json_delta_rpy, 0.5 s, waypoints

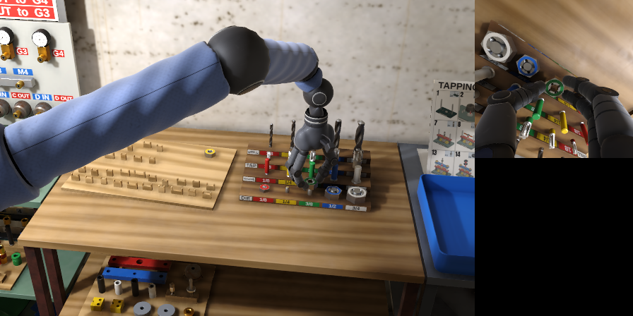R 42 -1153 72, 0 -1 -100, 33 94 -1, 29, tips 0 -26 176, 15 25 177, -15 27 178. Base. Camera -827 -118 967, 64 -56 -53, -66 -76 1

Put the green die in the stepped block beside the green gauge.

{"arm": {"position": {"x": -1.0, "y": -0.4, "z": -11.0}, "rotation": {"roll": -0.4, "pitch": 0.2, "yaw": 0.0}, "grip": 0.10, "thumb": {"thumb_x": 0.0, "thumb_y": 13.1, "thumb_z": -4.1}, "index": {"index_x": 0.0, "index_y": -8.4, "index_z": -2.5}, "middle": {"middle_x": 0.0, "middle_y": -11.7, "middle_z": -3.7}}}
